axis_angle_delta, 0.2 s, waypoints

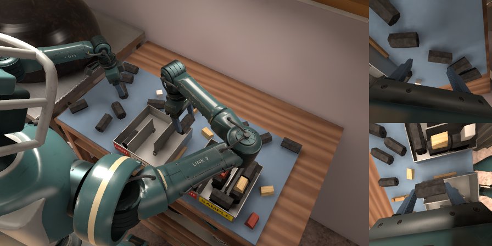R 449 -243 164, -5 -20 -98, -97 26 0, 70. L 596 84 93, 10 -15 -98, 85 52 1, 87. Base. Camera -118 -409 944, 57 17 -80, 30 -95 1

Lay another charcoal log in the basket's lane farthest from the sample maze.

right position: -0.3 2.7 -1.3; rotation: -0.04 -0.05 -1.00 0.8; gripper: 6.5
left position: 2.0 1.2 -1.1; rotation: -0.31 -0.10 0.94 4.7
base: 0.0 0.0 0.0
